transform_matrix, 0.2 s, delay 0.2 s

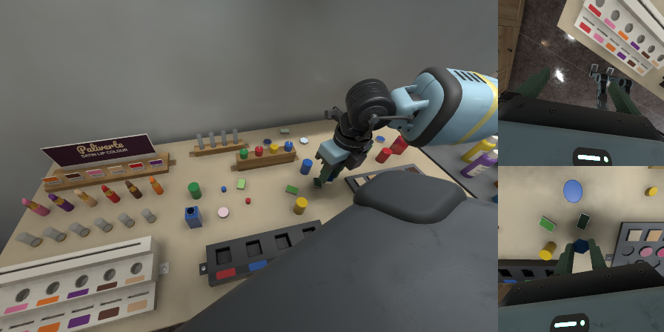R 339 -380 862, 1 1 -100, -11 -99 -1, 28. L 335 369 978, 0 0 -100, 0 -100 0, 110. Base. Head -32 50. Camera 194 -41 1261, 55 -34 -77, -53 -85 0
right matrix: 0.994 -0.105 0.012 0.339 -0.105 -0.994 0.011 -0.380 0.011 -0.012 -1.000 0.862; gripper: 0.028
left matrix: 1.000 0.001 0.000 0.335 0.001 -1.000 -0.001 0.369 0.000 0.001 -1.000 0.978; gripper: 0.110
base: 0.000 0.000 0.000
head: -0.559 0.872

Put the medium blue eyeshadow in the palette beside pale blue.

right matrix: 1.000 0.024 0.016 0.277 0.024 -1.000 0.004 -0.458 0.016 -0.004 -1.000 0.855; gripper: 0.025
left matrix: 1.000 0.001 0.000 0.335 0.001 -1.000 0.000 0.369 0.000 0.000 -1.000 0.978
